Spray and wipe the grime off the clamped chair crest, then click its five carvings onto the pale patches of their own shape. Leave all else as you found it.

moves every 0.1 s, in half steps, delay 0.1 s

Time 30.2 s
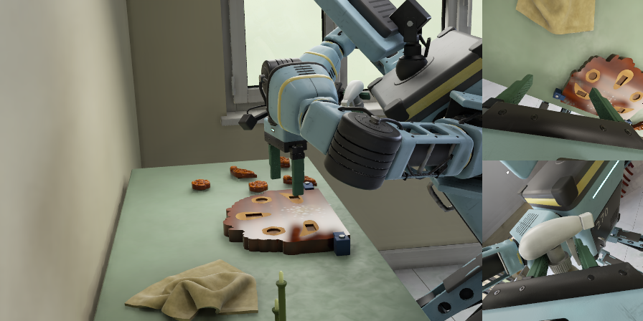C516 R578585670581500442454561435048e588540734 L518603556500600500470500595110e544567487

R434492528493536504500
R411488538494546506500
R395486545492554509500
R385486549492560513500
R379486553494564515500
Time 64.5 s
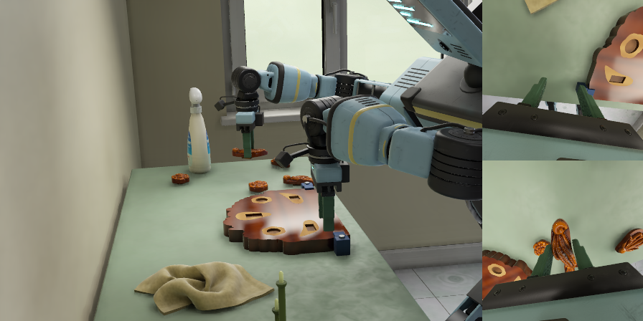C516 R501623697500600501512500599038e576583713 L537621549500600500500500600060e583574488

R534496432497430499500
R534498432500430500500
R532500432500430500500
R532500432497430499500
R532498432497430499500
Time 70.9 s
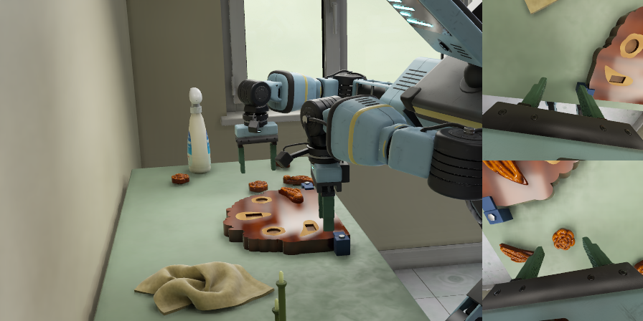C516 R506630679500600500401500486075e575583713 L537621549500600500500500600060e583574488

hold
R499520504500502500500
R498540507
R498548507
R497546505
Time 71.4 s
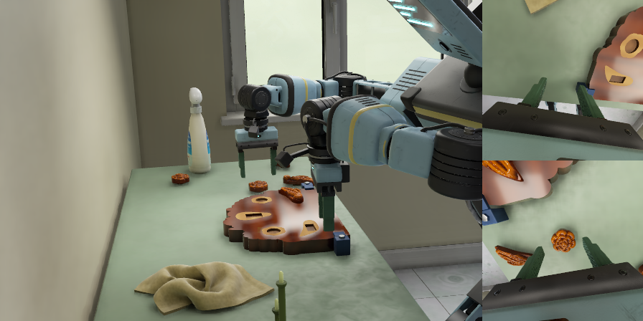C516 R506634680500600500401500487075e576584713 L537621549500600500500500600060e583574488

R499538504
R501524502
R500512500
hold
hold
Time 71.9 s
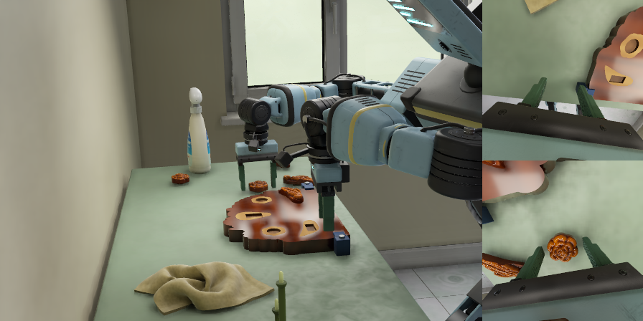C516 R505643681500600500401500487075e576584713 L537621549500600500500500600060e583574488

R500500500500500500460
R500500500500500500460
R500500500500500500460
R500500500500500500460
R500500500500500500490
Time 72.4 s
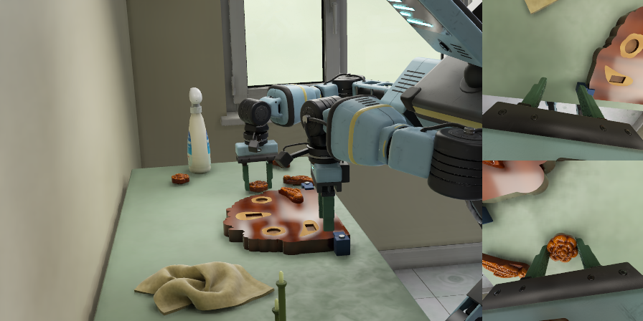C516 R505643681500600500401500487052e576584713 L537621549500600500500500600060e583574488

R500500500500500500490
R500500500500500500490
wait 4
R500480500
R499456498
R499432485
R500420468500502500500
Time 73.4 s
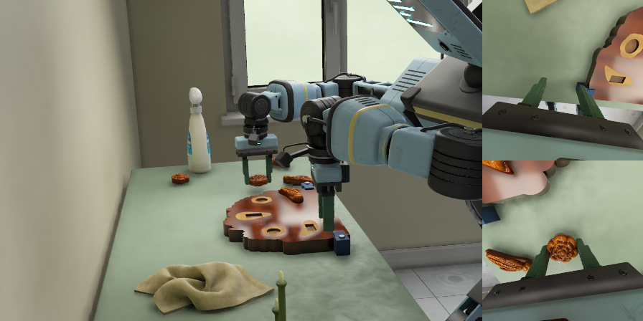C516 R505637680500600500401500487051e576584713 L537621549500600500500500600060e583574488

R502428436
R503448408502502499500e458452476
R503470394e451450468
R504488391499504498500
R504498398
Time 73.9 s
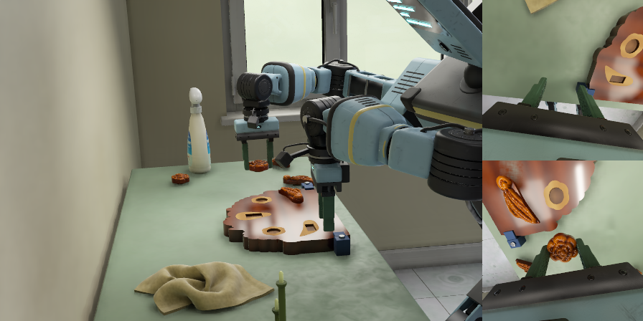C516 R506622658500600501401500489051e567574708 L537621549500600500500500600060e583575488

R503506413
R502518436498502501500
R501528460
R500526481
R500518494
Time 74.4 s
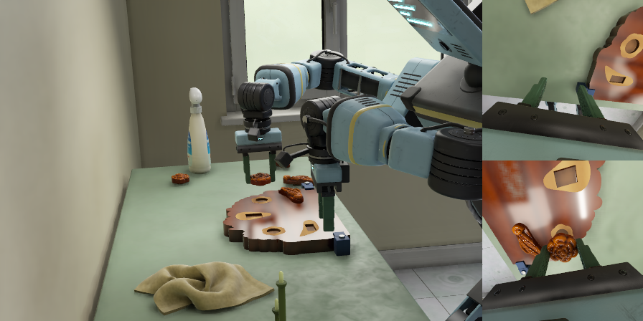C516 R506626640500600500400500491051e557565699 L537621549500600500500500600060e583574488

R500510500
R500506500
R500504500
R500504500
hold
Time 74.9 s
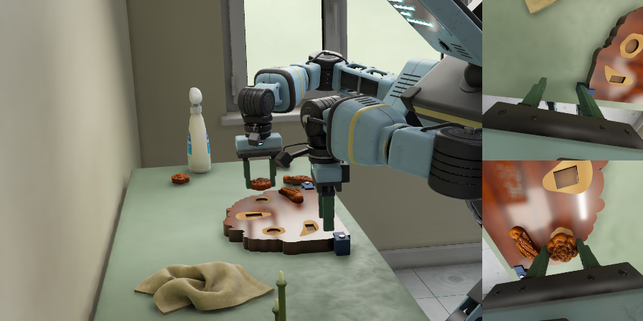C516 R506629639500600500400500491051e556565698 L537621549500600500500500600060e583574488

R500502500
hold
hold
R503516501500502500500
R503530501
R503530501
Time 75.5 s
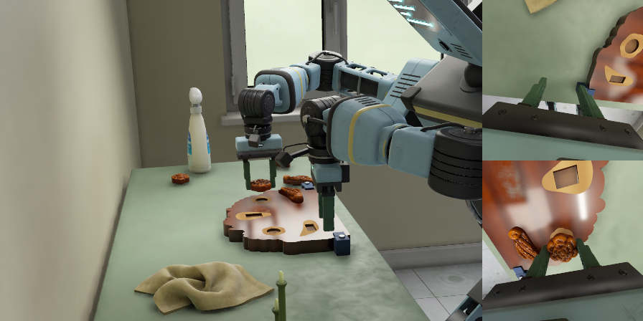C516 R506630639500600500400500491051e556566698 L537621549500600500500500600060e583574488

R500520500
R500516500
R500516500
R500514500
R501514502
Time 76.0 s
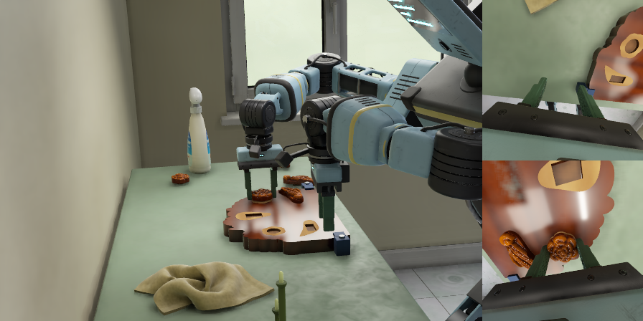C516 R507636639500600500400500492051e556567698 L537621549500600500500500600060e583574488

R501510502
hold
hold
R501506502
R500500500
R500498500
R500496500
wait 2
R500498500501502497514
R500500500
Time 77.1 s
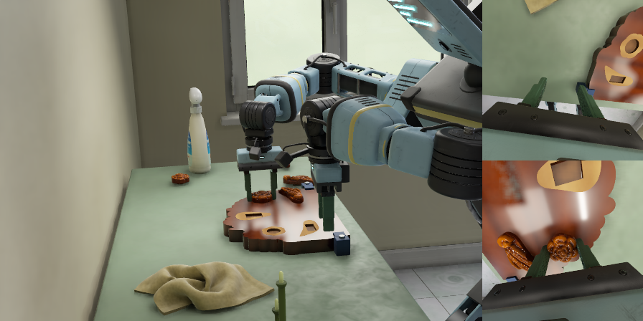C516 R506637639499600500400499492051e556567698 L537621549500600500500500600060e583574488

hold
R500502500500500500500
hold
hold
hold
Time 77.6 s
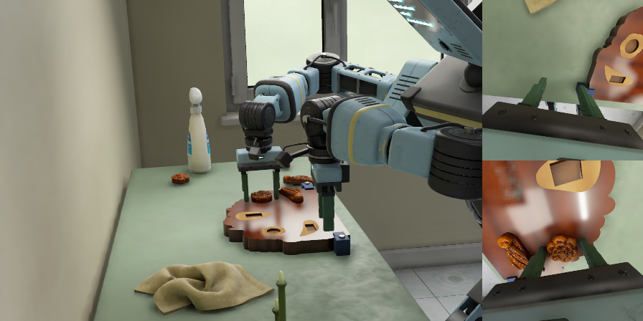C516 R506637639500600500400500492065e555567698 L537621549500600500500500600060e583574488

hold
R501478502
R498456507500498500514
R497440528500496500500e521502520
R494436559500494500500e531514530
R492450589500492500500
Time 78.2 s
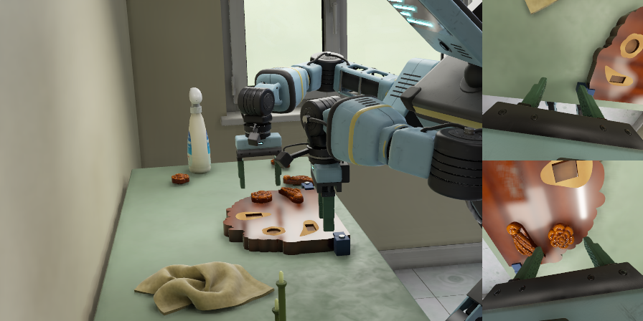C516 R506627644500600500400500490079e558567700 L537621549500600500500500600060e583574488

R490472609500492500500
R489490620500492500500
R491500619502492499500
R494504620502492499500
R498504621502492499500
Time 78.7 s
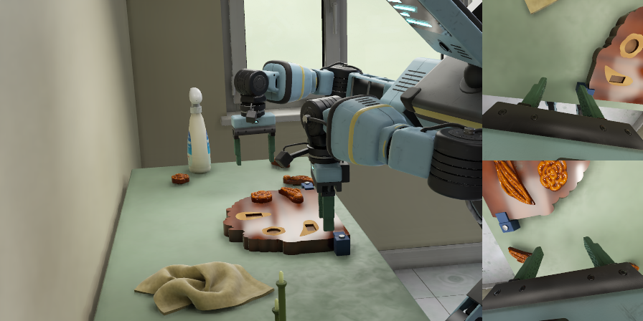C516 R504622674500600500401500483079e570577710 L537621549500600500500500600060e583575488

R502504621502492499500
R507502622501490502500
R511502621501490502500
R515504621502492499500e524522509
R515502621502492499500e519512506
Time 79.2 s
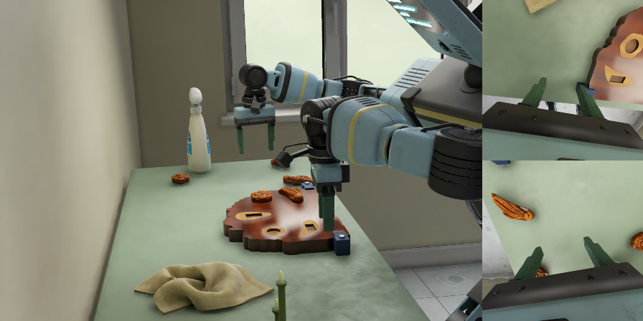C516 R506622707500600499403500475079e580588715 L537621549500600500500500600060e583575488

R519502620503492501500e515508506
R529502619503492501500
R540502609503492501500
R558506578504492501500
R568512547504494499500
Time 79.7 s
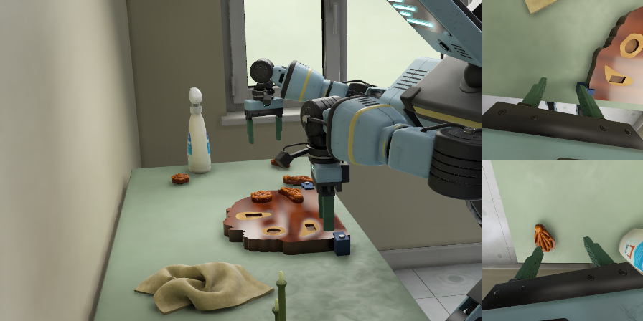C516 R515623738500600499405499468079e585592716 L537621549500600500500500600060e583574488

R552524523502496499500e547524510
R528534510e539508508
R511530503502498499500e523500505
R503520501e511498503
hold
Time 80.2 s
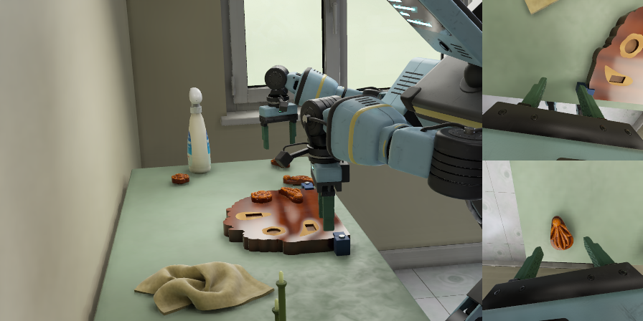C516 R525630742500600500407500464079e595598718 L537621549500600500500500600060e583574488

hold
hold
R500518506
R502538512
R504548511500502500500
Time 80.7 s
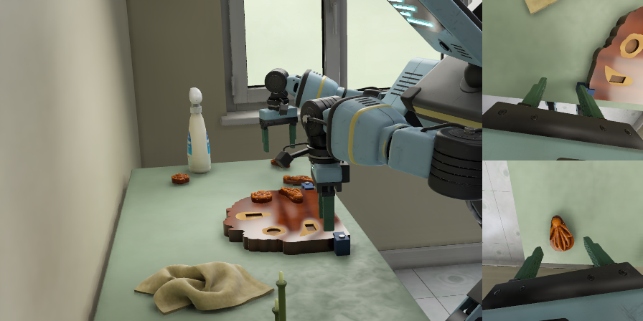C516 R525633743500600500407500464079e596598719 L537621549500600500500500600060e583574488

R502548506
R499536503
R500524500
R500512500
hold
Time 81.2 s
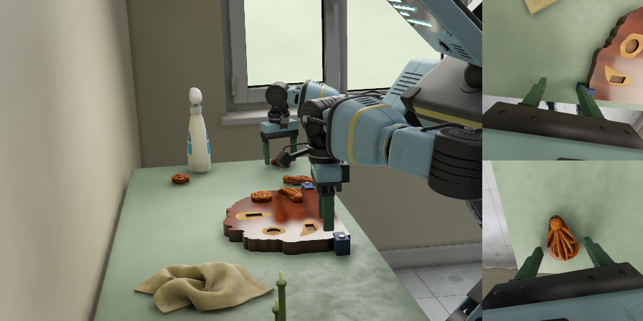C516 R525643744500600500406500465079e597600718 L537621549500600500500500600060e583574488

hold
R500500500500500500460
R500500500500500500460
R500500500500500500460
R500500500500500500460
R500500500500500500490
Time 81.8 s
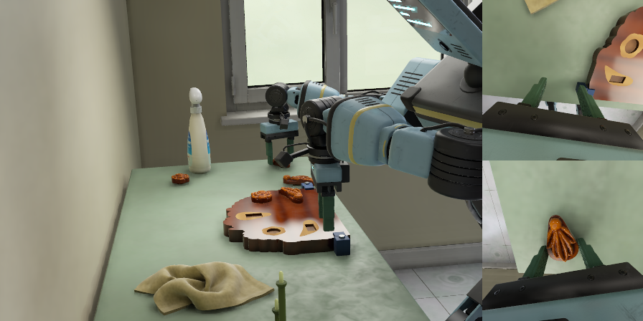C516 R525643744500600500406500465057e597600718 L537621549500600500500500600060e583574488

R500500500500500500490
R500500500500500500490
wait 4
R500476500
R499452496500498500500
R491432480500490500500
R484424459500482500500
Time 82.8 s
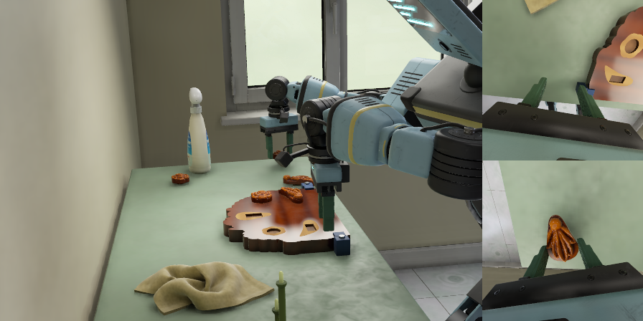C516 R525636744500600500407500464056e597599718 L537621549500600500500500600060e583574488

R472434427499474498500
R461454401499468498500
R455474389500466500500
R455486382498466501500
R456494380497466499500
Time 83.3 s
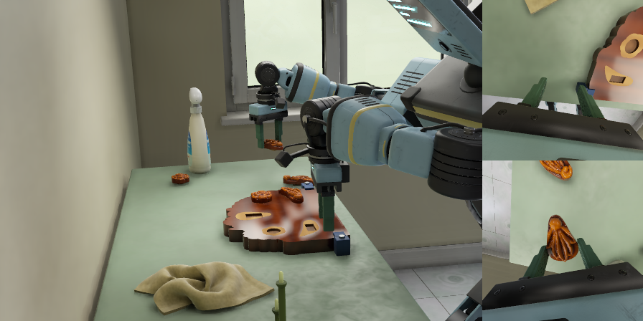C516 R515623720500600501420501440056e590594718 L537621549500600500500500600060e583574488

R455498378497466499500
R459500377498466501500
R463500377498466501500
R469500375498466501500
R475500373498466501500
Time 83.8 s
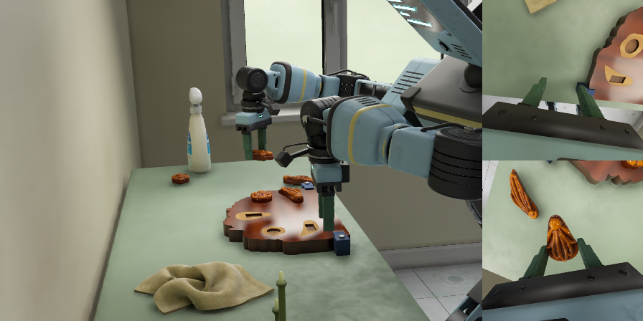C516 R504622687500600501443501418056e577583714 L537621549500600500500500600060e583574488

R481500373498466501500e439456463
R486500374498468501500e439458455
R489500373498468501500e439462451
R493498372498466501500
R498500372498466501500
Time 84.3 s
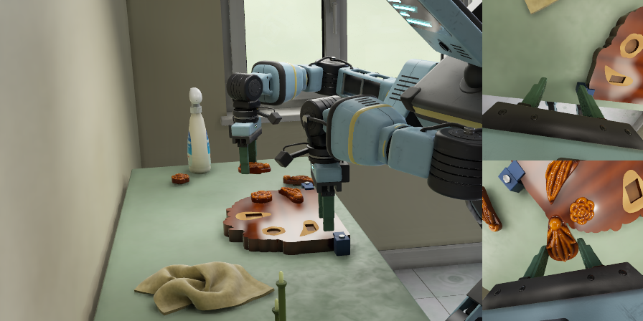C516 R499622652500600500472500404056e561571703 L537621549500600500500500600060e583574488

R498500372500466500500
R498500379500468500500
R499502389498470501500e451482430
R498514412498476501500
R499526439497482499500
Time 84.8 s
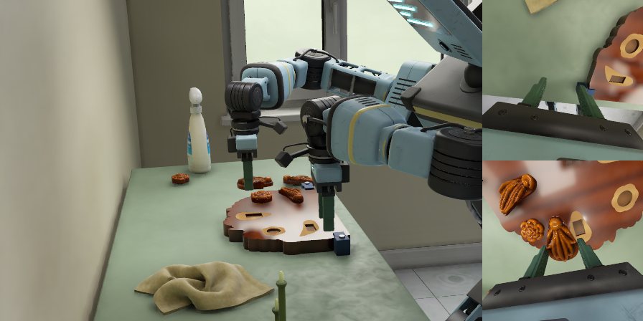C516 R499622620500600501502501400056e545562684 L537621549500600500500500600060e583574488

R499528466497488499500
R500522487
R499514498
R500508500
R500506500
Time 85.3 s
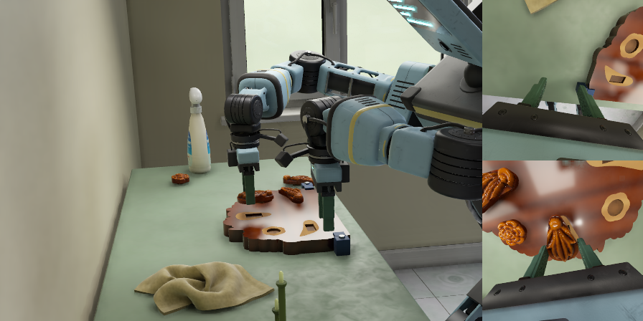C516 R499628613500600499509499400056e541563678 L537621549500600500500500600060e583574488

R501506502
hold
hold
hold
R495512491
R491526484
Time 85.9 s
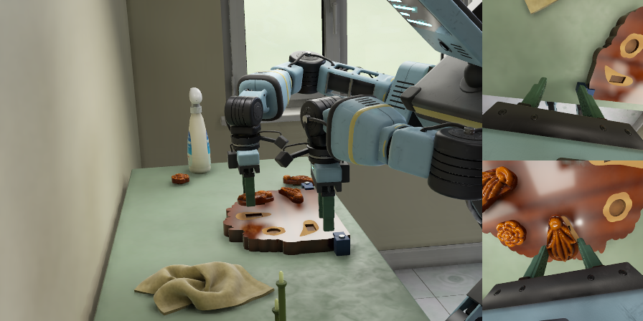C516 R499629613500600500509500400056e541563678 L537621549500600500500500600060e583574488

R492530488
R496526495
R499518498
R500514500
R500514500
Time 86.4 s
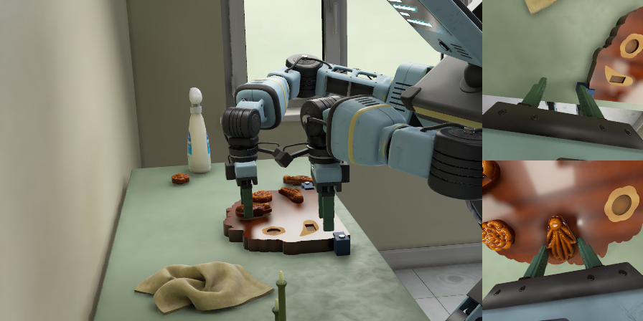C516 R497636611500600500509500400056e539565675 L537621549500600500500500600060e583574488

R500516500
R501516502
R501520502
R501522502
hold
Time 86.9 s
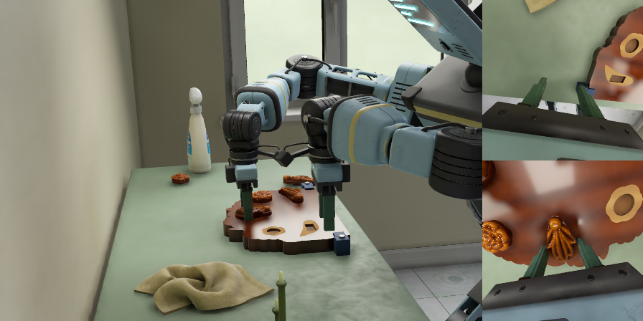C516 R497637611500600499509500400056e539565674 L537621549500600500500500600060e583574488

hold
R501510502
R500502500
R500498500
R500496500
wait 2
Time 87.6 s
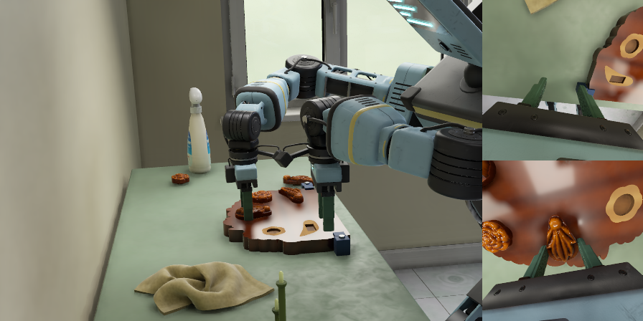C516 R497637611500600500509500400056e539565674 L537621549500600500500500600060e583574488

R500498500500500500514
R500500500
hold
hold
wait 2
R500478500
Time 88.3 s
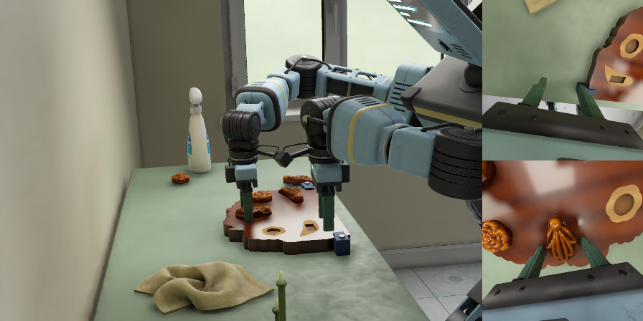C516 R497637611500600500509500400070e539565674 L537621549500600500500500600060e583574488

R502454506500502500489
R514438529500506500500
R527436556502512499500e537490559
R542452583500514500500e550508580
R551476601500516500500
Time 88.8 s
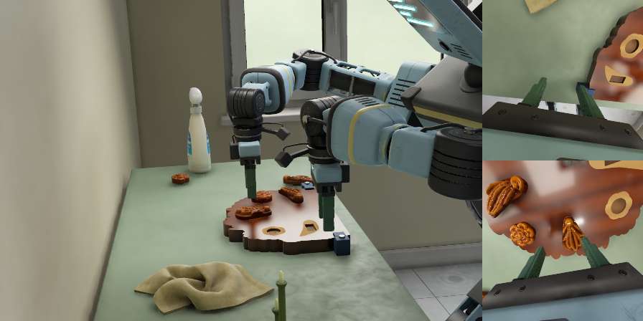C516 R501623619500600500503500400070e543562681 L537621549500600500500500600060e583574488

R555492608502516499500
R555500608501516497500
R556504610501516497500
R556504610502516499500
R556504610500516500500
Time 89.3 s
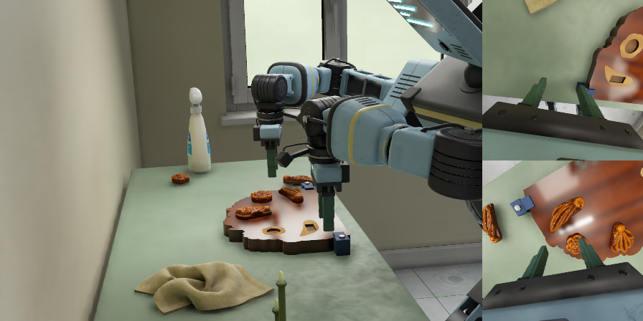C516 R516622649500600500487500401059e564572706 L537621549500600500500500600060e583574488

R556504610500516500500
R556504610502516499500e591578533
R552506607501514497500e587568522
R547512598501514497500e586546518
R540518582502512499500e578520514
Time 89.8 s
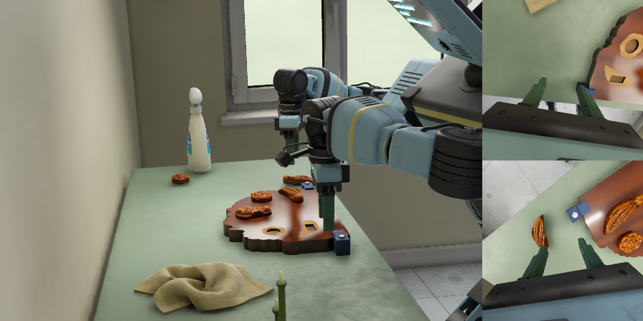C516 R531623678500600499473499404059e590594718 L537621549500600500500500600060e583574488

R528526554502510499500e558498510
R514532529502506499500e538492506
R504528513e520494504
R502518506
hold
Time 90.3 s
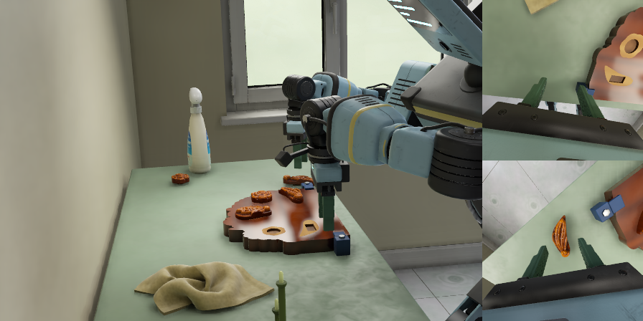C516 R536630689500600500467500406059e604596720 L537621549500600500500500600060e583574488

R500502500
hold
hold
R499518504500502500500
R501538508
R501546508500502500500
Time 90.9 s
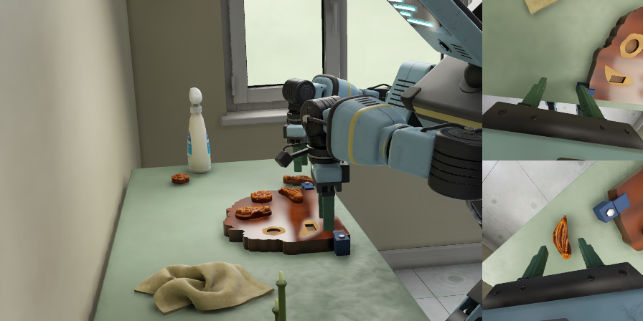C516 R536633689500600500466500406059e605596720 L537621549500600500500500600060e583574488

R499546504
R499536503
R501522502
R500510500
hold
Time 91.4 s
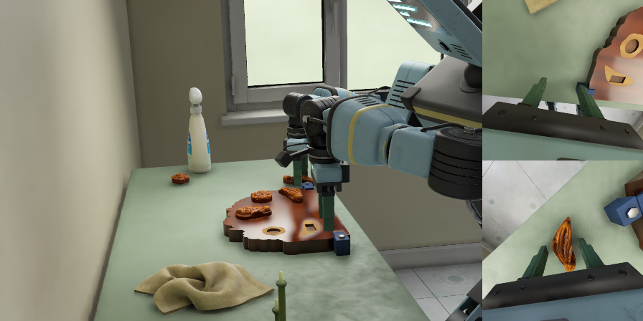C516 R537643691500600500466500406059e607597720 L537621549500600500500500600060e583574488

hold
R500500500500500500460
R500500500500500500460
R500500500500500500460
R500500500500500500461
hold
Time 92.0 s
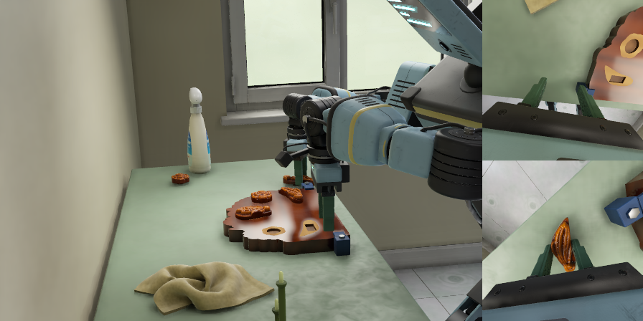C516 R536643691500600500466500406038e607597720 L537621549500600500500500600060e583574488

hold
R500478500
R499456498500502500500
R500442487500510500500
R497436473500518500500
R495438441500530500500
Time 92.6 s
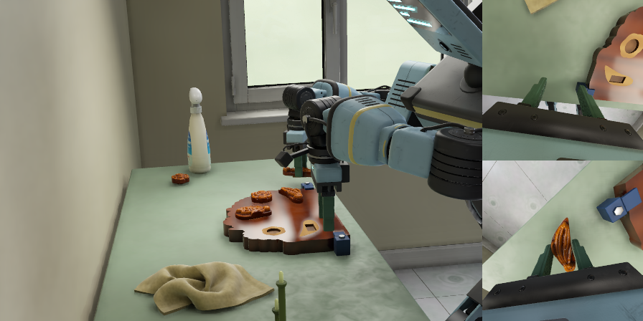C516 R536635689500600500463500407038e606597720 L537621549500600500500500600060e583574488

R492448408499540498500
R490464387501546497500
R490480381502548499500
R491492379500548500500
R491496379498546501500
